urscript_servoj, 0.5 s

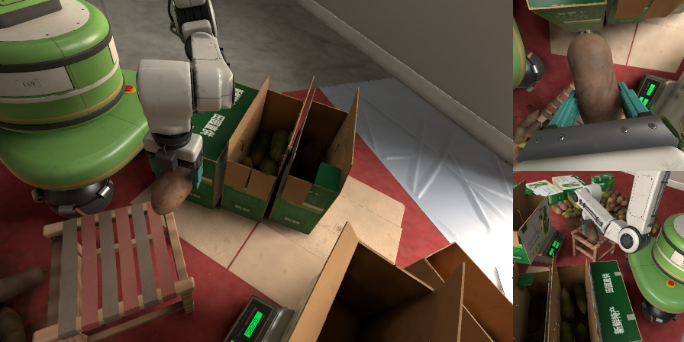R joints 92 -22 -38 120 -13 -103 22, 477 -192 376, 0 3 -100, 99 14 0, 70. Torso joints 122. Camera 677 -476 823, -9 64 -76, 93 32 17
servoj([1.6141, -0.3910, -0.6608, 2.0883, -0.2252, -1.7995, 0.3899])
rq_move(66)
set_torso([0.122])

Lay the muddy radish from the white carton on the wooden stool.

servoj([1.6666, -0.1228, -0.5488, 1.8659, -0.0549, -1.8024, 0.2946])
rq_move(92)
